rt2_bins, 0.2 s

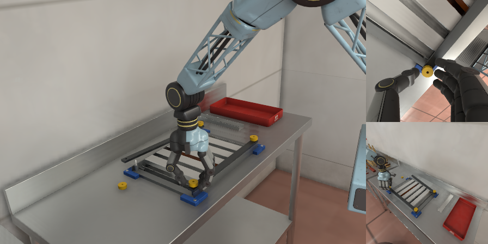R 606 183 70, -4 -1 -100, -92 -39 4, 36, tips 0 -31 176, 30 27 178, 0 28 178, -30 28 178. Camera 169 1003 665, 45 -80 -40, -88 -47 -5

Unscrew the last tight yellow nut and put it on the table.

0 128 128 128 128 128 57 196 128 128 128 128 128 128 128 128 128 128 128 128
